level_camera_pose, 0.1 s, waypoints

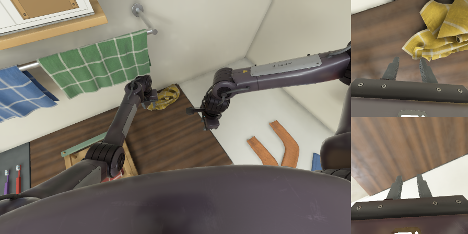R 137 602 303, -2 100 8, -15 -8 99, 31. L -151 683 460, -2 100 3, 99 1 14, 44. Base. Head -8 60. Camera 1513, 0 87 49, 100 0 0
R534650326498600508485492599031 L462671365498600503599501514044 B500500500 E500500

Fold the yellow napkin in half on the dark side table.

R534650326499600509486491599031 L463671366498600504599501515044 E500499
